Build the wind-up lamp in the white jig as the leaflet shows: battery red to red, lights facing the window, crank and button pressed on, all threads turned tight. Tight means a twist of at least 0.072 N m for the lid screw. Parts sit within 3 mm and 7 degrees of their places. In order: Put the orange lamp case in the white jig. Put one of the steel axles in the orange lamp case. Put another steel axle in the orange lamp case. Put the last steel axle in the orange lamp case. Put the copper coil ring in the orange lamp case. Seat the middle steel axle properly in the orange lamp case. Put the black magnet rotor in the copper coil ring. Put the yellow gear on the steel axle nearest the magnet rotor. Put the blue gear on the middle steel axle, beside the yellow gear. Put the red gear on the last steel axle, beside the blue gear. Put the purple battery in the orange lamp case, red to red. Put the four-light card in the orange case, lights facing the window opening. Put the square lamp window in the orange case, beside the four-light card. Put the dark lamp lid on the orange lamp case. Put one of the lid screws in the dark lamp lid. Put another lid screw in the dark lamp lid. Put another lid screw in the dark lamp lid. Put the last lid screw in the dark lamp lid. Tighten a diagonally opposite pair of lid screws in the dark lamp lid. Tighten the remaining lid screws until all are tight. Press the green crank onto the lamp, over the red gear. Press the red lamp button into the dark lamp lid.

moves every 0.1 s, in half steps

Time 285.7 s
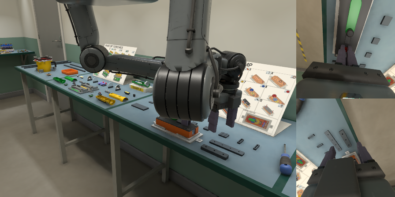C520 R560583411500600500410500456070e512528339 L538598448500600500572500570009e449532456

L500506500
L500514500
L499522498
L499524498
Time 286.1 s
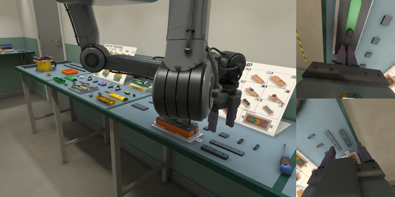C520 R560583411500600501410500456070e512527340 L538598448499600500572500570009e449532456

L499524498
hold
hold
L497510499
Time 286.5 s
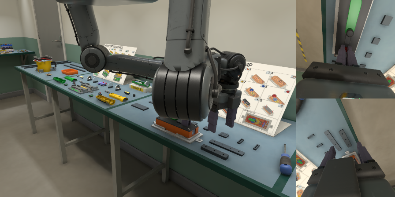C520 R560583411500600501410500456070e512528340 L538598448499600500572500570009e449532456

L497500499
L498498501
L496498502500500500510
L496498502500500500509
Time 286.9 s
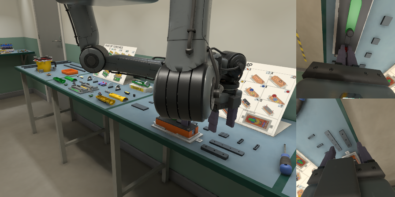C520 R560583411500600500410500456070e512528339 L538598448500600500572500570009e448532457

hold
L498498501500500500500
hold
hold
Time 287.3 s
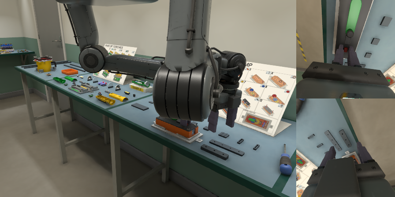C520 R560583411500600500410500456070e512528339 L538598449500600500572500570018e448532457

hold
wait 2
L500496500
L498490501500498500540
L485482510500492500540
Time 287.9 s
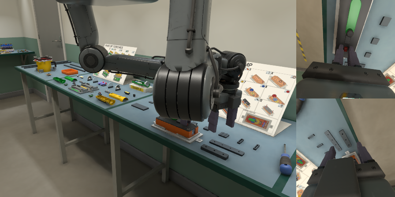C520 R560583411500600500410500456070e512528339 L538597449500600500571500570018e448532456

L469476523500484500540
L448468539500474500540
L433460552500468500540
L427470558500466500531
